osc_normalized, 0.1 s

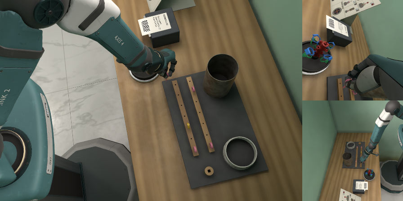R 494 219 117, 3 -21 -98, 74 66 -12, 0, tips 15 42 124, 25 52 125, 6 54 125. Base. Camera 418 -187 945, 1 36 -93, 97 -22 -8

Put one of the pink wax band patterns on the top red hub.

[-0.014, 0.072, 0.019, -0.053, 0.024, 0.095, 1.00, 0.000, 0.000, 0.000, -0.005, -0.006, -0.003, 0.000, 0.000, 0.000, 0.000, 0.000, 0.000]
